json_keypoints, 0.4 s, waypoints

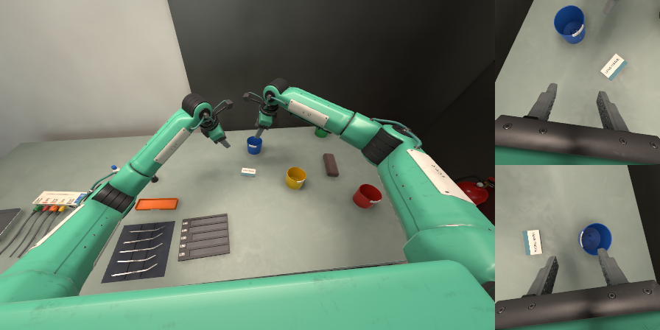R 745 -102 1059, 25 24 -94, 96 -15 22, 60. L 688 46 1063, 35 -31 -89, -92 -31 -25, 60. Base. Camera 136 -7 1515, 66 -5 -75, -8 -100 0
{"right": {"points": [715.2, -130.9, 1171.5, 706.4, -96.3, 1050.2, 783.5, -108.6, 1067.4]}, "left": {"points": [646.8, 83.2, 1169.5, 651.6, 33.5, 1053.2, 725.0, 58.4, 1073.2]}, "base": [0.0, 0.0, 0.000]}

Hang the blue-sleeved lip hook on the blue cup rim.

{"right": {"points": [655.6, -141.2, 1183.9, 655.2, -131.9, 1057.8, 729.6, -118.5, 1083.9]}, "left": {"points": [646.4, 82.5, 1169.8, 651.3, 32.9, 1053.5, 724.6, 57.9, 1073.5]}, "base": [0.1, 0.1, 0.000]}
